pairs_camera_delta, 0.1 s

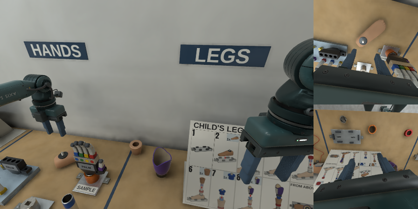R 206 134 281, 0 89 46, -100 3 -7, 63. L -412 112 601, -1 89 46, 98 11 -18, 52. Base. Camera 569, 0 -88 -47

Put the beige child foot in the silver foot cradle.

R: position x=+0 y=+0 z=+0 | L: position x=+0 y=+12 z=+9 rotation rx=+0.5 ry=-22.7 rz=-11.6 grip=+17 | base forward=+0 left=+0 turn_left=+0.0
